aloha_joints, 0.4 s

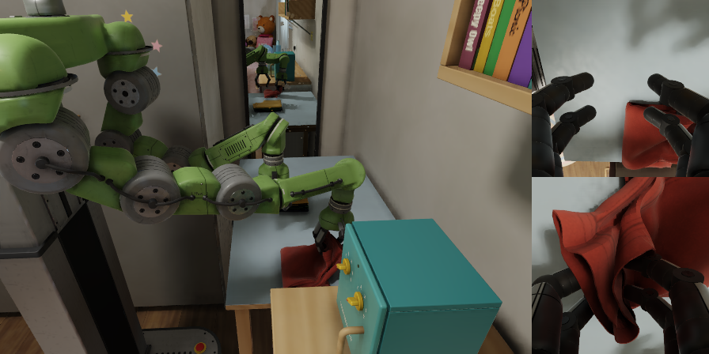R joints -23 49 11 30 143 119 -16, 600 41 814, -12 1 -99, -99 1 12, 1, tips 18 -10 143, 18 7 143, -18 8 143, -18 -8 143. L joints -2 -26 78 66 110 160 -68, 450 183 888, 0 0 -100, 100 0 0, 50, tips 19 33 146, 18 -33 146, -18 -33 147, -18 33 146. Torso joints 675. Base. Camera 407 -654 1444, 2 88 -48, 100 -4 -2
[-0.041, -0.459, 1.358, 1.143, 1.913, 2.787, -1.189, 0.39, 0.019, 0.033, 0.146, 0.018, -0.033, 0.146, -0.018, -0.033, 0.147, -0.018, 0.033, 0.146, -0.407, 0.863, 0.190, 0.519, 2.495, 2.073, -0.285, 0.01, 0.018, -0.010, 0.143, 0.018, 0.007, 0.143, -0.018, 0.008, 0.143, -0.018, -0.008, 0.143, 0.675, 0.000, 0.000, 0.000]

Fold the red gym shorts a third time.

[-0.041, -0.459, 1.358, 1.143, 1.914, 2.787, -1.189, 0.40, 0.019, 0.033, 0.146, 0.018, -0.033, 0.146, -0.018, -0.032, 0.147, -0.018, 0.032, 0.146, -0.407, 0.877, 0.172, 0.514, 2.507, 2.050, -0.273, 0.00, 0.018, 0.017, 0.126, 0.018, -0.030, 0.116, -0.018, -0.029, 0.117, -0.018, 0.030, 0.116, 0.675, 0.000, 0.000, 0.000]
